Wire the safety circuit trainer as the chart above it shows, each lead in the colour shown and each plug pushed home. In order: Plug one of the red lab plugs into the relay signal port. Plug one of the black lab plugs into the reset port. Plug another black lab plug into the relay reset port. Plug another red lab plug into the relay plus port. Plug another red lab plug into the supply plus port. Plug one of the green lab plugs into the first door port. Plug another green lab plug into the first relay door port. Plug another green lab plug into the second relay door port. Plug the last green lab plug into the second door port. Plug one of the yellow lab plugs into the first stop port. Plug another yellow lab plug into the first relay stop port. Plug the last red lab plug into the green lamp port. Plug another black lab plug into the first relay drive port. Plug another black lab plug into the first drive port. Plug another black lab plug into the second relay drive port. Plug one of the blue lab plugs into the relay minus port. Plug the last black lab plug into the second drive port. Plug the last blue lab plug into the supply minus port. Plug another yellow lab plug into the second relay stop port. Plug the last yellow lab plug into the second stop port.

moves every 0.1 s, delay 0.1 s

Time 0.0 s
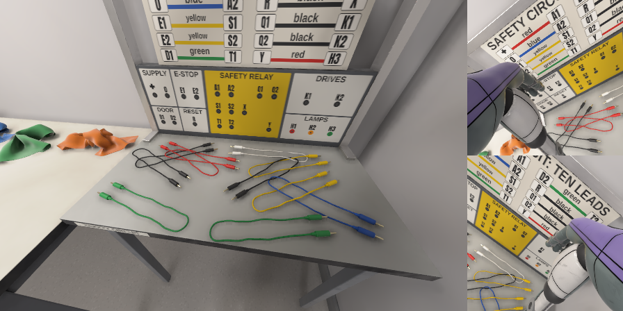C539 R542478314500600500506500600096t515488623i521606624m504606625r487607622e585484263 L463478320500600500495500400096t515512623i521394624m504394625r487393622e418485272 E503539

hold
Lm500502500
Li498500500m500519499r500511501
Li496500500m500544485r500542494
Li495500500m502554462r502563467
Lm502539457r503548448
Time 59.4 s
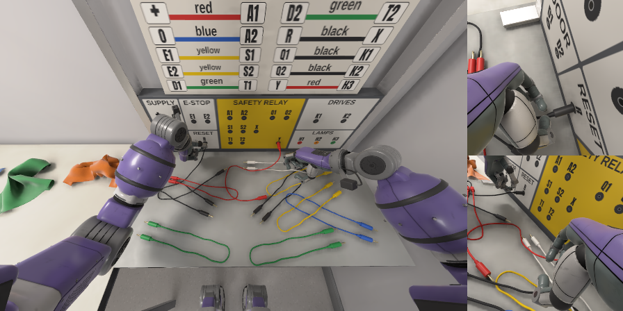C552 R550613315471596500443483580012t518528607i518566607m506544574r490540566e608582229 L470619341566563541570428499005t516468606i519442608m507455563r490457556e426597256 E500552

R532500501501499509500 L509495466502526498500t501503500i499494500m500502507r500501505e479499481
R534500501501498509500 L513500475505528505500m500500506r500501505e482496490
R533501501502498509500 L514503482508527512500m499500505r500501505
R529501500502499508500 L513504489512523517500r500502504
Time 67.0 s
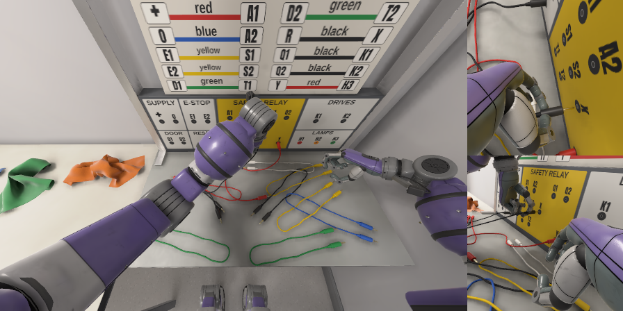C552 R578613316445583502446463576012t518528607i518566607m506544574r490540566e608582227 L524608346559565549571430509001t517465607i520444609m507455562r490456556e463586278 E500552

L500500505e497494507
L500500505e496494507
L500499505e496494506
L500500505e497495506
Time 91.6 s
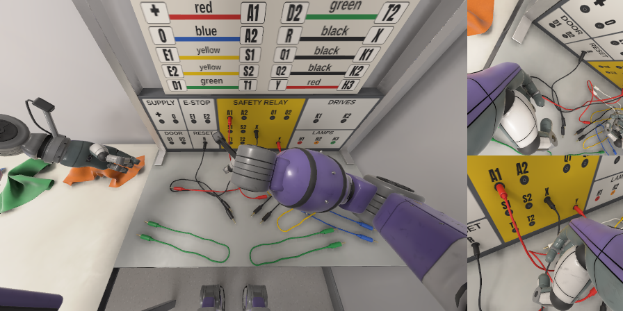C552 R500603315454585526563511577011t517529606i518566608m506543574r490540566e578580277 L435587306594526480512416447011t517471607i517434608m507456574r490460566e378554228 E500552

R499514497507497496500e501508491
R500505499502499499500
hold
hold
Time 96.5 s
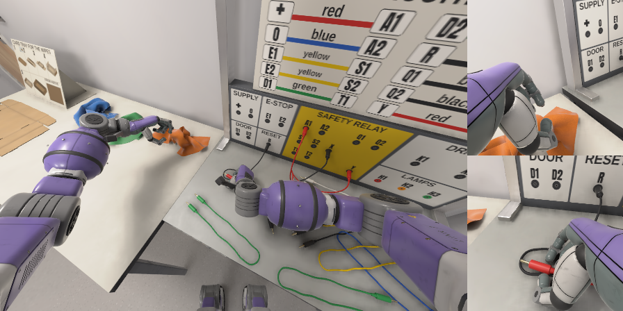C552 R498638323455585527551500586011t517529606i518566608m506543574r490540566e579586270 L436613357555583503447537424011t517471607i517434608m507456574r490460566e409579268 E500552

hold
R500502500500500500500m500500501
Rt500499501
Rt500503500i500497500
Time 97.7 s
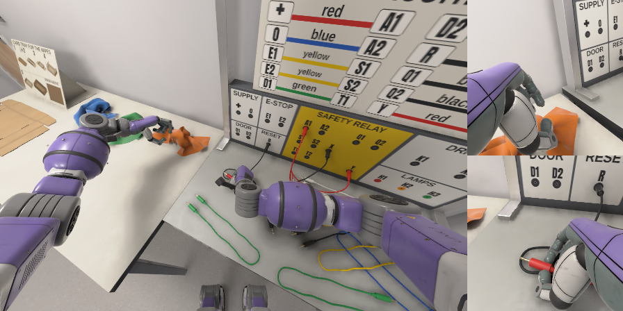C552 R498638323454585527551500586003t518534606i518561608m506543574r490540566e579586270 L436613357555583503447537424011t517471607i517434608m507456574r490460566e409579268 E500552

Rt500503500
hold
Rt499500500
Rt500505497i501493497m500500498r500500499
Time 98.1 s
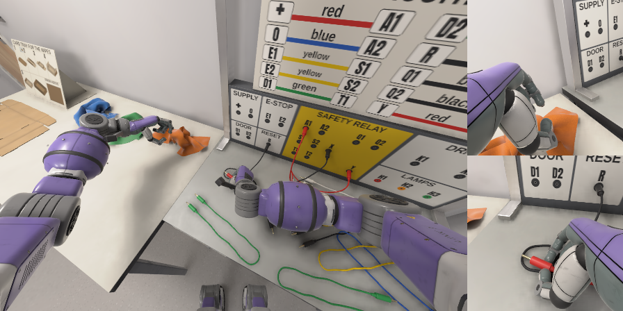C552 R498638323454585527551500586002t518536606i518562608m506544575r490540566e579586270 L436613357555583503447537424011t517471607i517434608m507456574r490460566e409579268 E500552

Rt501513492i502486492m500500497r500500497
Rt502519488i503482489m500500497
Rm500500497r500500497
Ri503484491m500500497r500500497
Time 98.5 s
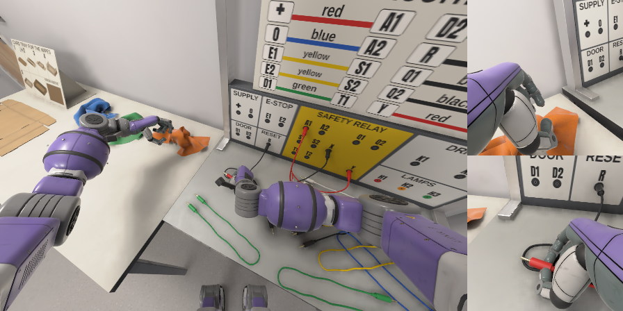C552 R498638323455585527551500586000t518537604i519559606m507544571r490540563e579586270 L436613357555583503447537424011t517471607i517434608m507456574r490460566e409579268 E500552

Rm500500497
Rm500500497r500500497
Ri502483490m500500497
R501498500m500500497r500501497
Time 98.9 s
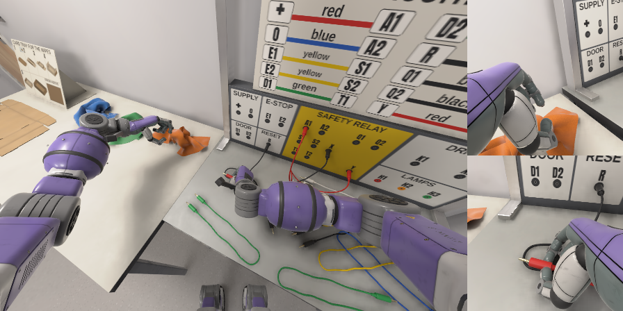C552 R498638323455585527551500586000t517538605i520559606m507544567r490540560e579586270 L436613357555583503447537424011t517471607i517434608m507456574r490460566e409579268 E500552

R500485501
R500470504499501502500t503516491i502484491m500500497r500501498e504491509
R499461506496507507500t502511494i501488494r500501498e503489511
R498460508492513513500t502508496i501491496m500501498e499493508
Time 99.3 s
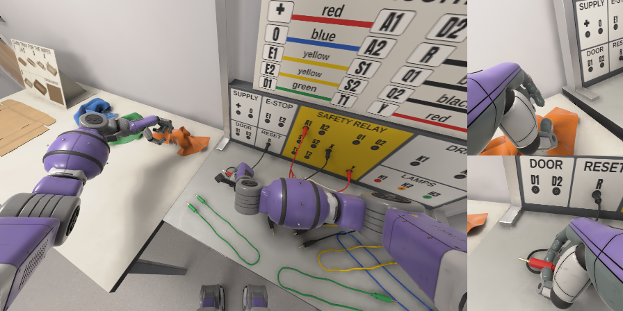C552 R498629324453584526553503585000t517538605i519559607m507544564r490542557e580583273 L436613357555583503447537424011t517471607i517434608m507456574r490460566e409579268 E500552

R497467508490518518500i502491496r500501499e495499503
R497475508490521521500t502511495i502489495r500501499e492505499
R497478509491524521500t502513493i502487493e489508498
R497480510492525520500t503515492i503486492e485509499
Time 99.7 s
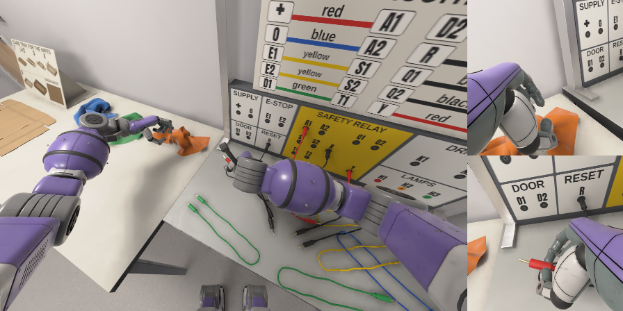C552 R497617327441575529568527568000t517537605i519559607m507545562r490543556e579584273 L436613357555583503447538424011t517471607i517434608m507456574r490460566e409579268 E500552

R496480511493526520500t503517490i503484491e481510499
R495482512494527519500t504519488i504483489e473516495
R495482514494528518500e460522488
R496483516494529517500e455519490
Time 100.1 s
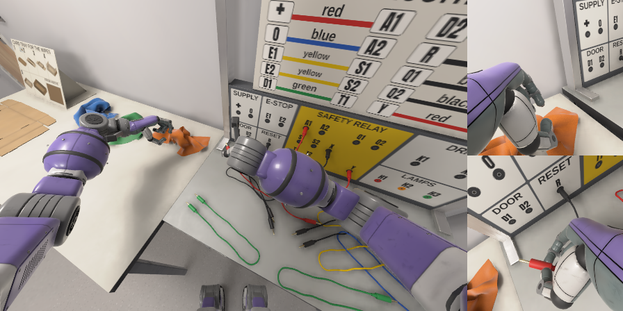C552 R495606333435558549575558531000t517538605i518559607m507545562r490543555e566591270 L436613357555583503447537424011t517471607i517434608m507456574r490460566e409578268 E500552

R496483519494529516500
R496483522493529515500
R499482529492528513500
R502484534491524511500e459486516
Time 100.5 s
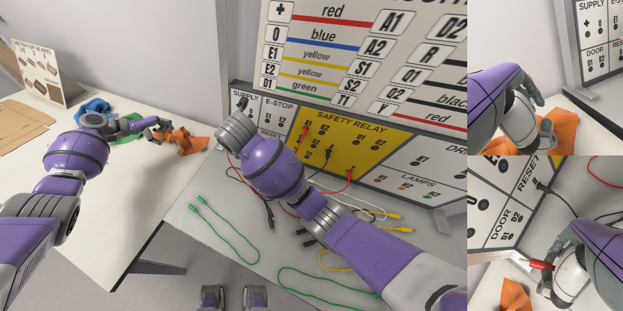C552 R494599343448551569564576493000t517538605i518559607m507545562r490543555e548592273 L436613357555583503447537424011t517471607i517434608m507456574r490460566e409579268 E500552

R506490537493515507500e474483518
R509497533497506503500e495483518
R508499520
R504499507
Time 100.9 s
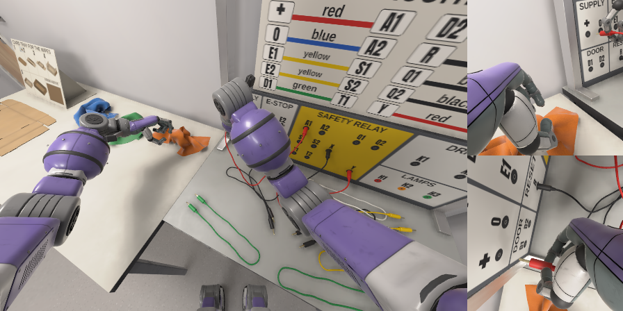C552 R497595358457553574554580474000t517538605i518559607m507545562r490543555e542586279 L436613357555583503447537424011t517471607i517434608m507456574r490460566e409579268 E500552

Rt503516491i503485491
Rt502512494i502488494r500501500
Rt502507496i501492496m500501499
Rm500501500
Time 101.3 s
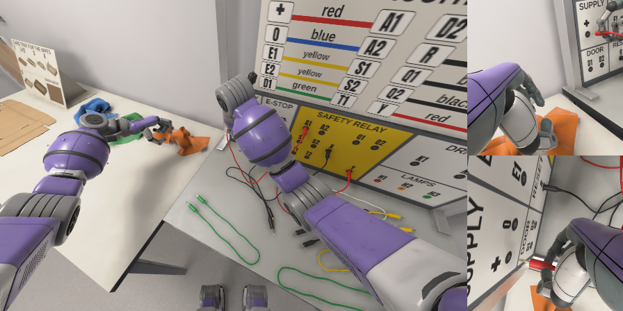C552 R497595358457552574554580475000t517538605i518559607m507545562r490544555e542586279 L436613357555583503447537424011t517471607i517434608m507456574r490460566e410579268 E500552

Rt502508496
hold
hold
R501500502499501500500
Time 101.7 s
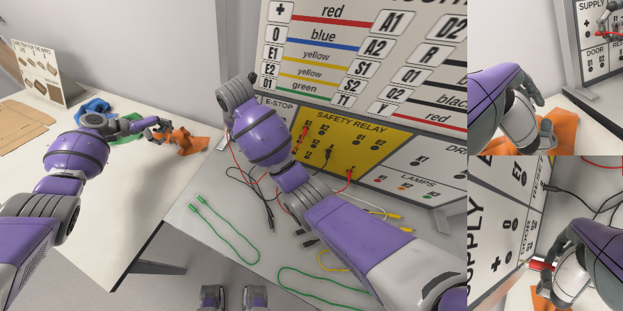C552 R497595358457552574554580475001t517537605i518559607m506546562r490544555e542586279 L436613357555583503447537424011t517471607i517434608m507456574r490460566e409579268 E500552

R501499504
R501498505499501501500
R501499504498502501500
R502500504
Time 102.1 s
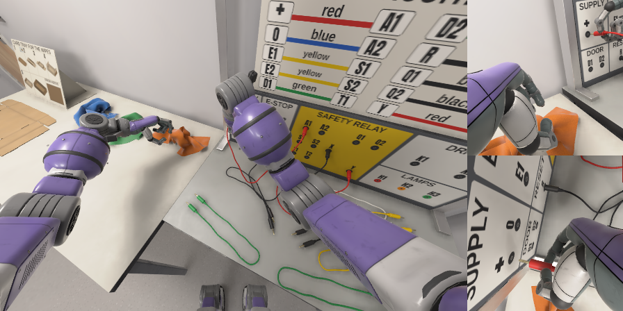C552 R498595360458553573553580473001t517537605i518559607m506546562r490544555e541584281 L436613357555583503447537424011t517471607i517434608m507456574r490460566e409579268 E500552

R502500504499501500500
R502500504
R501499504
R502500504
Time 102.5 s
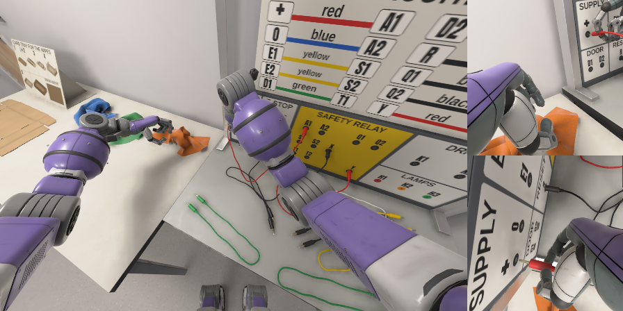C552 R498595361459554573553580471001t517537605i518559607m506546562r490544555e541583281 L436613357555583503447537424011t517471607i517434608m507456574r490460566e409579268 E500552

R502500503
R502500503e504497503
R502500503e504497504
hold
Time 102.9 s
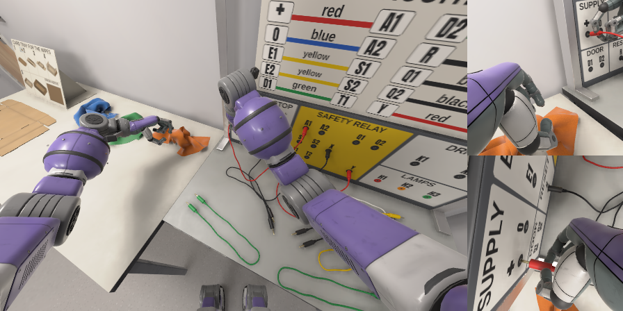C552 R499595363459554573553580471000t517537605i518559607m506546562r490544555e542582283 L436613357555583503447537424011t517471607i517434608m507456574r490460566e409579268 E500552

R500500501
hold
hold
hold
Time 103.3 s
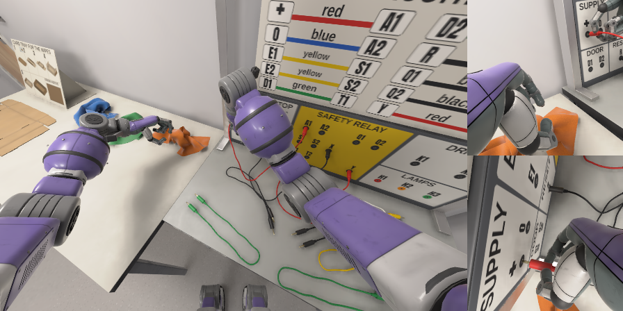C552 R499594363459554573553580471000t517537605i518559607m506546562r490544555e542582283 L436613357555583503447537424011t517471607i517434608m507456574r490460566e409579268 E500552

R501500501
R501500503
R502500504t503510495i502491495m500499500r500499501
R502500505t503512494i502489494
R503500506t503514492i503487492
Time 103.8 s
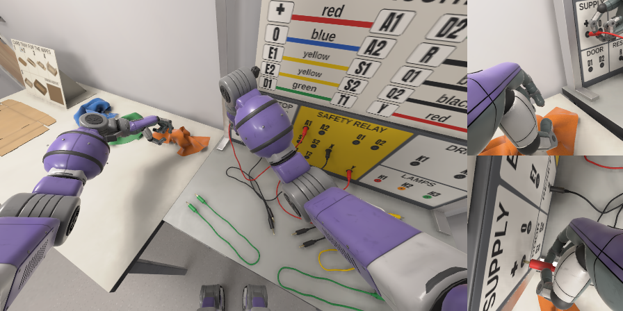C552 R499594364459554573553580471000t517537605i518559607m507546562r490544555e542582283 L436613357555583503447538424011t517471607i517434608m507456574r490460566e409579268 E500552

R503500506t503516491i503485491
R503500506t504518489i504484490
R504500507t504519489i504483489
R504500507
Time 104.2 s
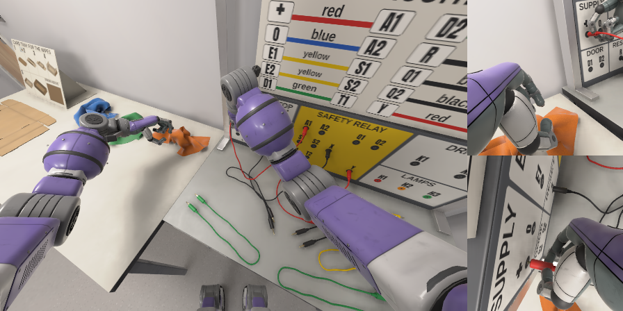C552 R500595366459554573553580471000t516538605i518559607m507545562r490543556e542581284 L436613357555583503447538424011t517471607i517434608m507456574r490460566e410579268 E500552

R504500508
R504500508
hold
hold
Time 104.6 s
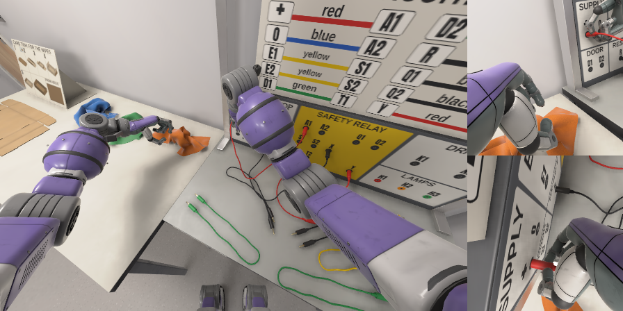C552 R501595367459554573553580471000t515538605i518559607m507545562r490543556e542580284 L436613357555583503447538424011t517471607i517434608m507456574r490460566e410579268 E500552

hold
R501500502t505517490i504484490m500500501
R500500497t504508496i502491495m500499504r500499503
R499496488t502497502i500501500m500500507r500499505
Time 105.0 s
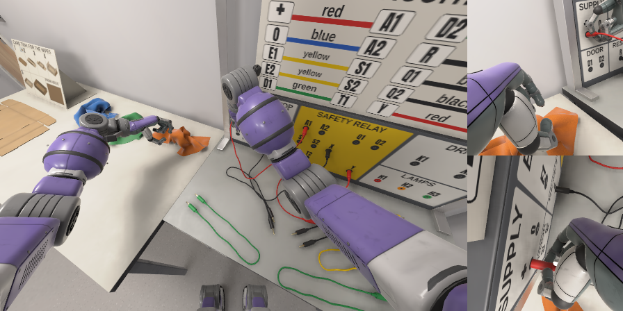C552 R500595366459554574552580471000t516537605i518559607m507544564r490543557e542581284 L436613357555583503447537424011t517471607i517434608m507456574r490460566e409579268 E500552

R497493477t501491502i499507501m500499509r500497507
R492494461501498501500t500491502i499507501m500499508r500498507
R487499451503497501500t500493501m500500502e496527472
R484507446507493501500t500498499m500500502
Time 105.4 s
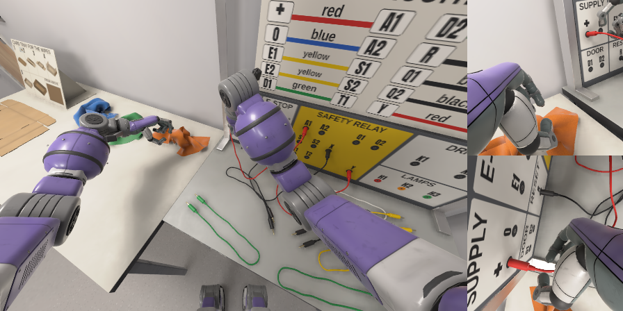C552 R498592352457552574552581474011t518528608i518566608m507543573r490540565e542588276 L436613357555583503447537424011t517471607i517434608m507456574r490460566e409579268 E500552

R480514443510487500500
R479520443509481498500e521527460
R480522447507478494500e524518469
R482525453505476489500e524511478
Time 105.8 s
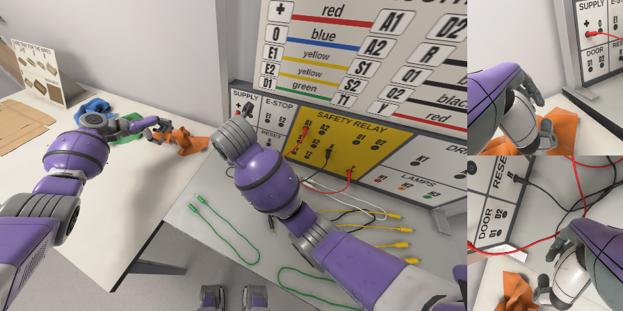C552 R488600327440544567559581499012t518528606i518566608m507543574r490540566e549600260 L436613357555583503447538424011t517471607i517434608m507456574r490460566e409579268 E500552

R484524461504475486500e520504488
R486523466504474482500e517500497
R488522470505475480500e513498503
R489520475506476478500e509496508
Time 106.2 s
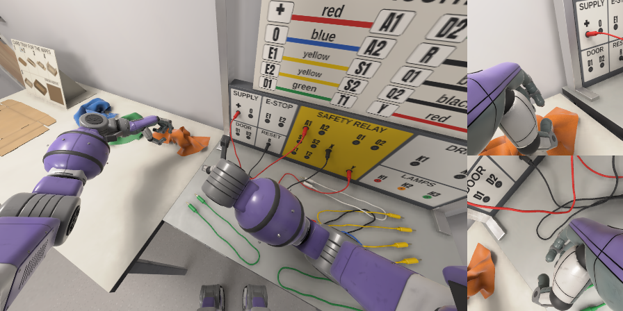C552 R482610311432557547573562529012t518528606i518566608m507543574r490540566e557601257 L436613357555583503447537424011t517471607i517434608m507456574r490460566e409579268 E500552

R491517480506477478500e504494511
R492516483507478477500e501493513
R493516484508479476500e498493514
R493516485510481476500e494493513
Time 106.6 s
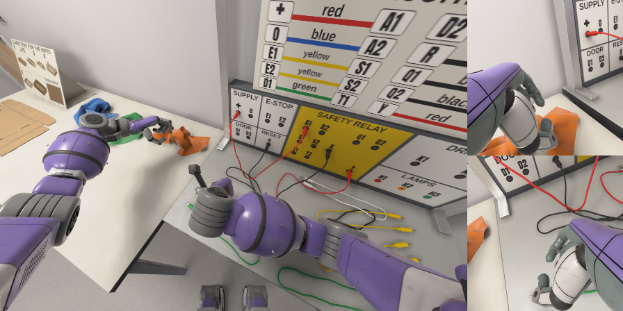C552 R479617303440573534575535556012t518528606i518566608m507543574r490540566e558599261 L436613357555583503447537424011t517471607i517434608m507456574r490460566e409579268 E500552

R493517486511483477500e492494511
R494520488509487482500e492497506
R495522490506491487500
R498515494503496493500
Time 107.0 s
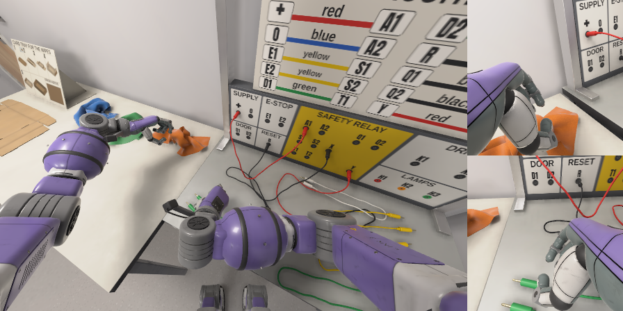C552 R477626298457584534566504575012t518528606i518566608m507543574r490540566e555596265 L436613357555583503447537424011t517471607i517434608m507456574r490460566e409579268 E500552

hold
R500500500
hold
R499501501499499501500
R496504504495499502500
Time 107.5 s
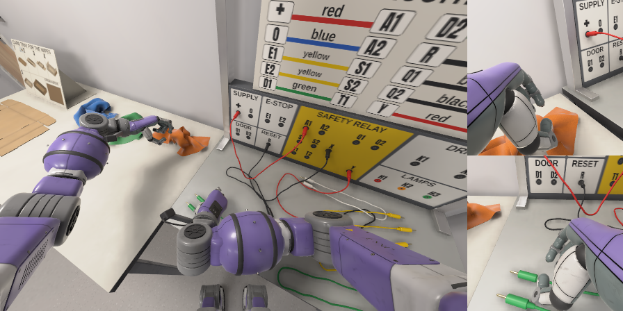C552 R477628297460585534565500576012t518528606i518566608m507543574r490540566e553597265 L436613357555583503447537424011t517471607i517434608m507456574r490460566e409579268 E500552

R494509507492498503500
R491514508493498502500
R492517508495499501500
R494516505497499501500e497500501
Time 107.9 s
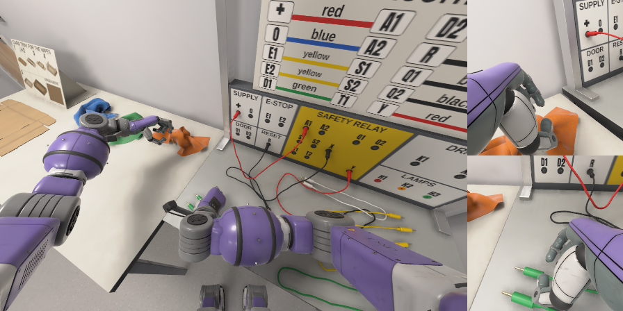C552 R474632299457586526563508577012t518528606i518566608m507543574r490540566e553597265 L436613357555583503447537424011t517471607i517434608m507456574r490460566e409579268 E500552

R497514502
R500508501
hold
R500504500
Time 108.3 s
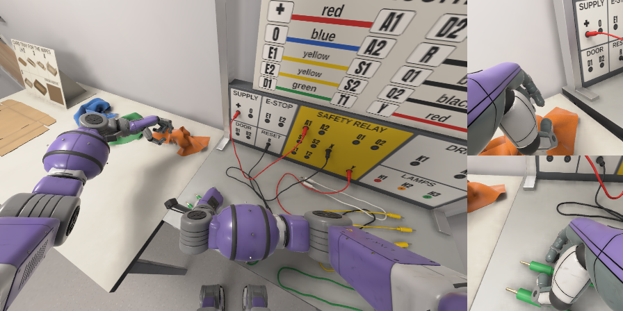C552 R472637300455586523562511578012t519528606i518566608m507543574r490540566e553597265 L436613357555583503447537424011t517471607i517434608m507456574r490460566e409579268 E500552

Rt498500501
Rt497500501
Rt498503500i500497500
Rt498505500i500495500
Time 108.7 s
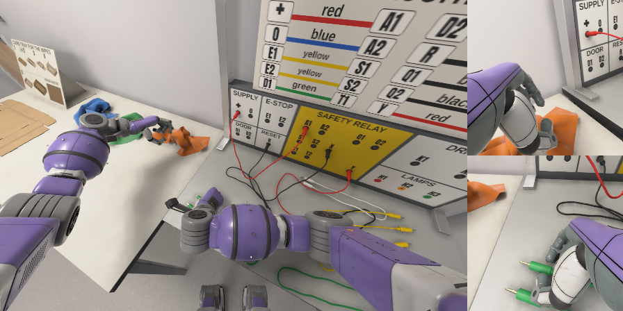C552 R472637300455586523562512578012t519528607i518566608m507543574r490540566e553597265 L436613357555583503447537424011t517471607i517434608m507456574r490460566e409579268 E500552

Rt499505500i501495500
Ri501495500
Ri501495500
Rt498502500i500495500
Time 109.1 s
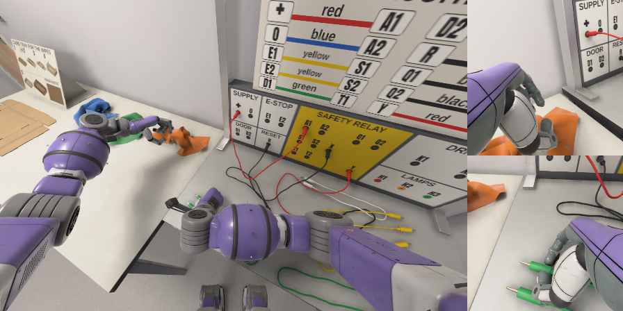C552 R472637300455586522562512578005t519532607i519560608m507543574r490540566e553597265 L436613357555583503447537424011t517471607i517434608m507456574r490460566e409579268 E500552

Rt498503500i500495500
Rt498504500i500497500
Rt499503498i501496498
Rt500511494i502490493m500500497r500501498
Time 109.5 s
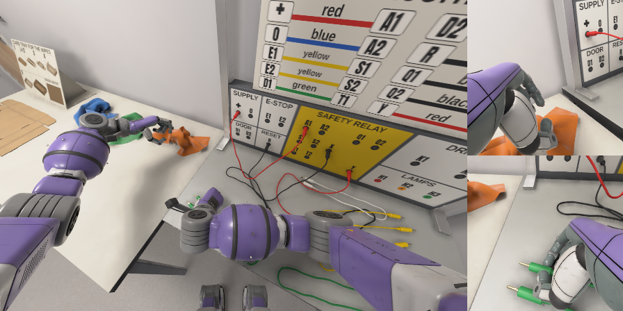C552 R472637300455586523562512578001t519533607i518556609m507543574r490540566e553597265 L436613357555583503447537424011t517471607i517434608m507456574r490460566e409579268 E500552

Rt501518489i504483488r500500497
Rt501520488i504482487m500500497r500500497
Rt501521487i504480486m500500497r500500497
Rm500500497r500500497
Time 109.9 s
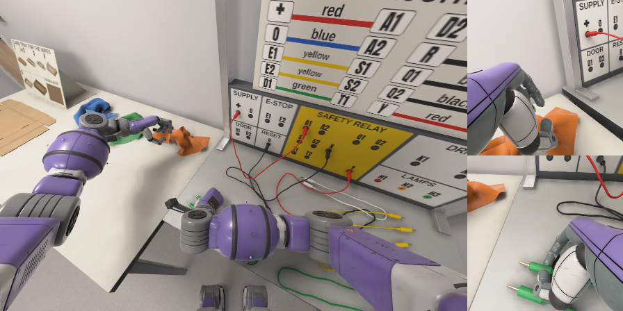C552 R472637300455586523562512578001t519534607i519556608m507543571r490540563e553597265 L436613357555583503447537424011t517471607i517434608m507456574r490460566e409579268 E500552

Ri504480486m500500497r500500497
R500504499m500500497r500501497
hold
Rm500500497r500501498
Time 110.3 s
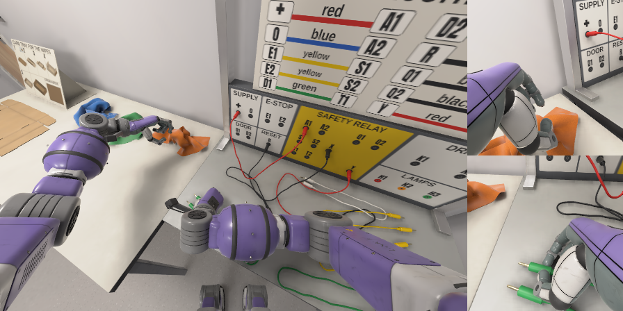C552 R472637300455586523562512577001t519534607i519556609m507543567r490541559e553597265 L436613357555583503447537424011t517471607i517434608m507456574r490460566e409579268 E500552

hold
Rm500501498r500501498
hold
R500501500
R501489502500500500500m500501499r500501499
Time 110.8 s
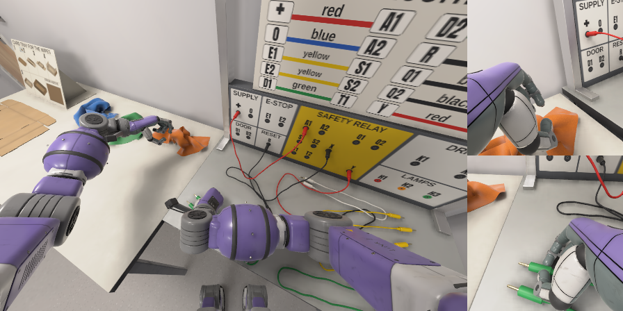C552 R472637300455586523562512577001t519534607i519556609m507544564r490542556e553597265 L436613357555583503447537424011t517471607i517434608m507456574r490460566e409579268 E500552

R502474505499501501500e501494508
R506464512496506504500t501517490i504483488m500501499e500492511
R508463518492513508500t501513493i503487491m500500499e498494509
R509472521488518512500t500511494i502489493
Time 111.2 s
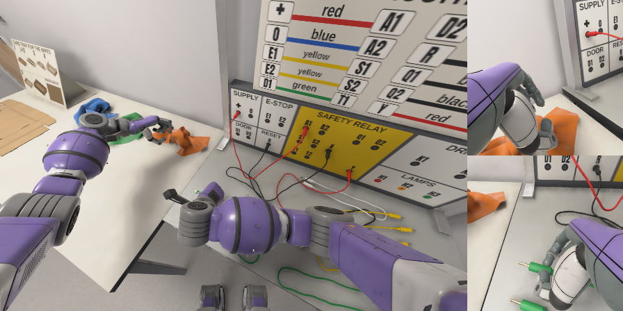C552 R474628303454586522565516575002t519534607i519555609m507545563r490543555e553595268 L436613357555583503447538424011t517471607i517434608m507456574r490460566e409579268 E500552

R510479522486522515500t501513492i503487491
R510487522487523517500t501515491i502485489
R511490524489523518500t502517490i500483488
R512494526491523519500t503519488i504482486e500504493
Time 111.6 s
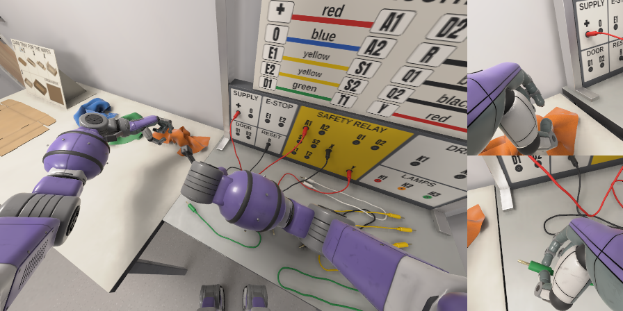C552 R477618312442579522577543547002t518534607i519556609m507545562r490543555e551596267 L436613357555583503447538424011t517471607i517434608m507456574r490460566e409579268 E500552

R512497527493523520500t503521487i504480485e502505492
R512499527494523521500e502506489
R513501528496523521500e501507487
R513504529498524522500e501508485
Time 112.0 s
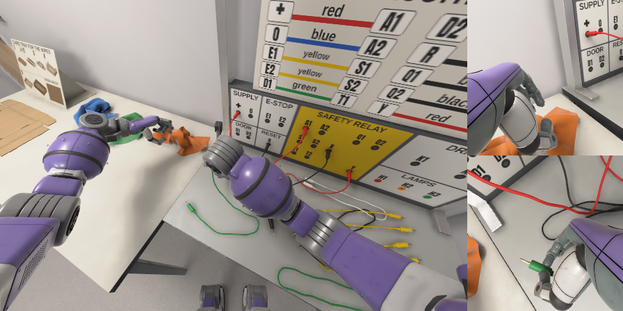C552 R482615326430560538568573511001t518534607i519555609m507545562r490543555e551599262 L436613357555583503447538424011t517471607i517434608m507456574r490460566e409579268 E500552

R512506528500523522500
R512507528502523522500
R513508528504523521500t502522486
R515512533506522520500
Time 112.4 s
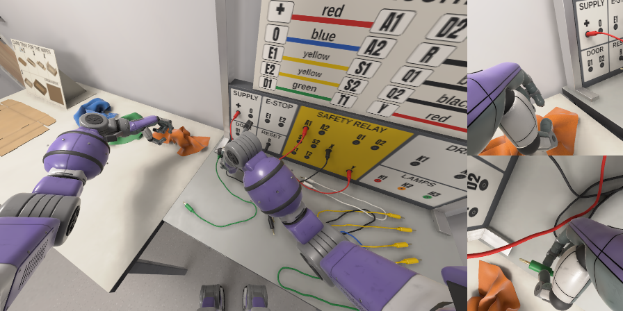C552 R488617340431537562541591491001t518534607i519555609m507545562r490543555e550602254 L436613357555583503447537424011t517471607i517434608m507456574r490460566e409579268 E500552

R516513537507519517500e495503492
R516512536505512510500e499498505
R515509532e502494514
R510505520501501500500e502495512
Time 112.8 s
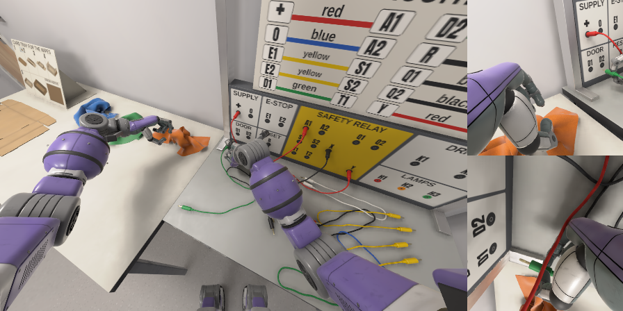C552 R495622355442519579519598491001t518534607i519555609m507545562r490543555e549602256 L436613357555583503447537424011t517471607i517434608m507456574r490460566e409579268 E500552

hold
Rt502520487i504481486
R499500499500500500500t501516491i503484490
Rt501511494i502488493m500500499
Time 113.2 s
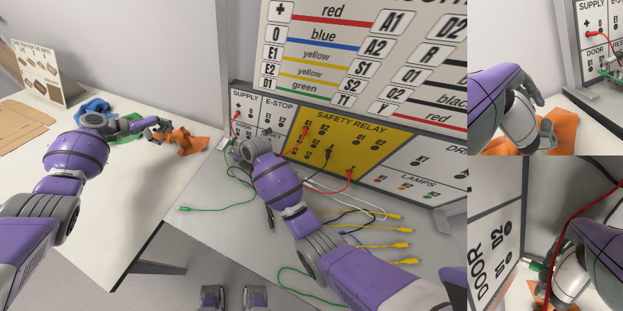C552 R497622359442518579519598491001t518534607i519555609m507545562r490543555e549601257 L436613357555583503447537424011t517471607i517434608m507456574r490460566e409579268 E500552

R500500500i502489493
Rm499500500
Rm500500501
hold
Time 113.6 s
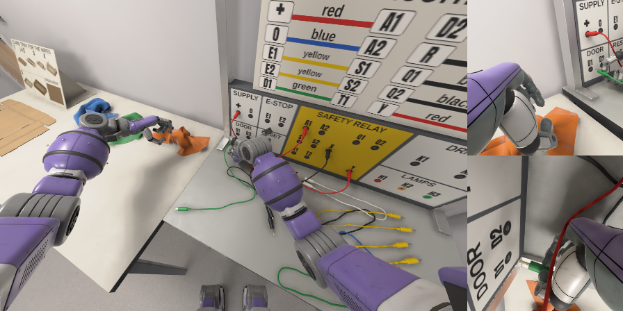C552 R497622358442518579519598491001t518534607i519555609m506545561r490543555e549602257 L436613357555583503447537424011t517471607i517434608m507456574r490460566e409579268 E500552

hold
hold
hold
R500500501
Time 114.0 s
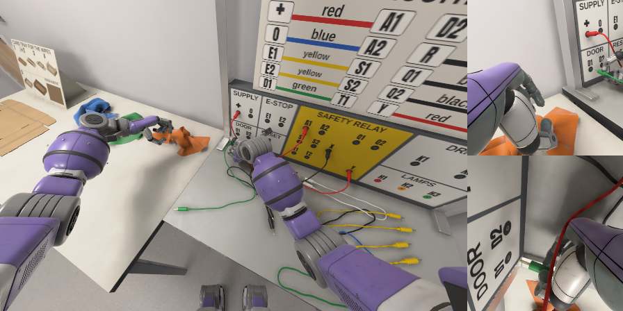C552 R497622358442518579519598491002t518534607i519555609m507545562r490543555e549602257 L436613357555583503447537424011t517471607i517434608m507456574r490460566e409579268 E500552

R501500502500498500500
R502500504500495500500
R503501504500494500500
R503501504500494500500
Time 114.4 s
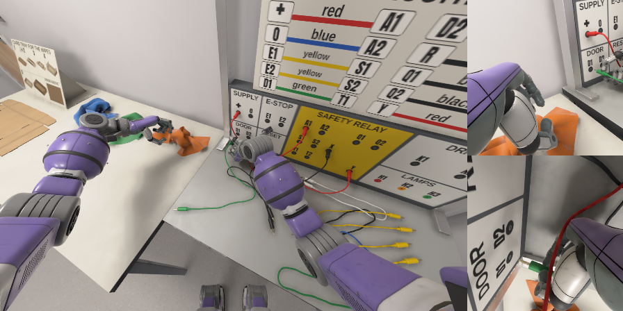C552 R497622359439518577519598492002t518534607i519555609m507545562r490543555e551601258 L436613357555583503447537424011t517471607i517434608m507456574r490460566e409579268 E500552

R503501504500494500500
R503501504500495500500
R502500503500497500500
hold
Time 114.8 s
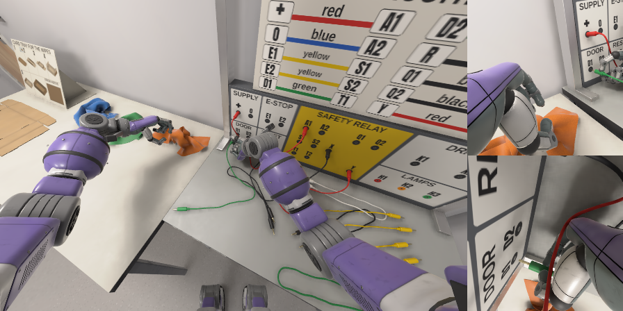C552 R498623361433518572520598494002t518534607i519555609m507545562r490543555e554599261 L436613357555583503447537424011t517471607i517434608m507456574r490460566e409579268 E500552

R501500500
hold
hold
hold
